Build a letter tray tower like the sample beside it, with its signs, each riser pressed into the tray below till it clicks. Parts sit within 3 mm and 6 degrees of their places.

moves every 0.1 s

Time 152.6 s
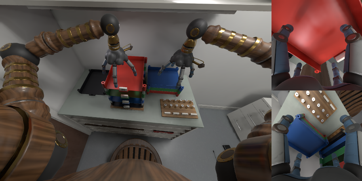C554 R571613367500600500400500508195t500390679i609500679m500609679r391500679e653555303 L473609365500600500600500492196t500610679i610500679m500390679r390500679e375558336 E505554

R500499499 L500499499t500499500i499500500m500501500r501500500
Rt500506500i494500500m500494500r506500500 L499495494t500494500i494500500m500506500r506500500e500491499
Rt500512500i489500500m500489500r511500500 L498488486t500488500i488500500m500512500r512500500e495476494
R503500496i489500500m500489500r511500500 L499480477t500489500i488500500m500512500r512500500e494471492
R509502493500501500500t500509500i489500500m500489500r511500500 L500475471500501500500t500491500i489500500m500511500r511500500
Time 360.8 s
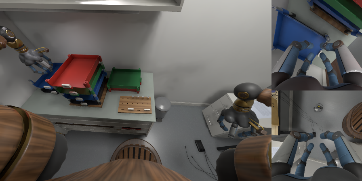C554 R647645280527587458440549563038t500471679i529500679m500529679r471500679e673538227 L320626393504599511595500469038t500528679i528500679m500471679r471500679e338564283 E505554

hold
hold
hold
hold
R496497501499498503500 L502495497501498500500
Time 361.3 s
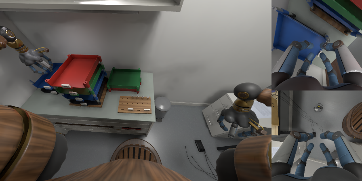C554 R647645280527587458439549563038t500471679i529500679m500529679r471500679e672538227 L320626393504599511595500469038t500528679i528500679m500471679r471500679e337564283 E505554

R492495504498496507500 L504491494502497499500
R488492508497495511500 L505486491502495498500
R485490510496493513500 L507483489503493498500e496500487
R483489511497491515500 L510482489503492498500
R482489511497491516500 L511482489502492498500
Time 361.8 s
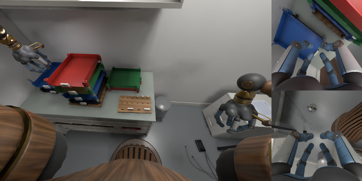C554 R638637286512589455421536551038t500471679i529500679m500529679r471500679e672538229 L324616388505599516598498481038t500528679i528500679m500471679r471500679e335561275 E505554

R482489512498491515500 L512480490502492498500
R482492513499490515500 L513483489502492497500
R482492514499490516500 L515483490502492497500
R482491514500490516500e503511510 L516483490502492498500
R482492514502490515500 L518484490502492498500
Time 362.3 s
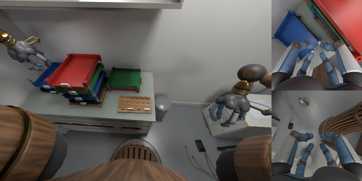C554 R627632294494589455406511533038t500471679i529500679m500529679r471500679e674543234 L332607383505598521600495497038t500528679i528500679m500471679r471500679e333558267 E505554

R482493515502490514500 L518484490502491497500
R482493515503489514500 L519484491501491497500
R483493515504489514500 L520485492500492497500
R483495515505489514500 L522486492500492497500
R483495516506489514500e501517511 L523487492501491498500
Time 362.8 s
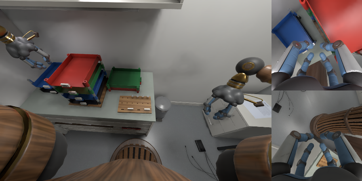C554 R616629303480589458402483511038t500471679i529500679m500529679r471500679e675553239 L343599379506597524599491514038t500528679i528500679m500471679r471500679e333554261 E505554

R483495517507489513500 L524487492501491498500
R483495517507489512500 L524487492500492498500
R483496517508489512500 L525488492500492498500
R483497518509489512500 L526489493500491498500
R483497518509489511500e500519511 L527490494500491497500
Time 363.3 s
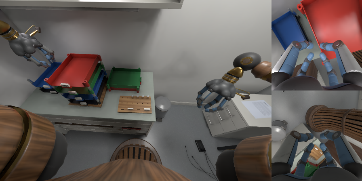C554 R605626314468588465409461486038t500471679i529500679m500529679r471500679e676563244 L357592376504597526594488531038t500528679i528500679m500471679r471500679e333550259 E505554

R482498519510489510500e499517513 L528490494500491498500
R482498520511489510500 L528491494499491498500
R483498520511489510500 L529492494499491498500
R484499520512489509500 L530493495499490498500
R483500520512490508500e497520511 L530493495499490498500
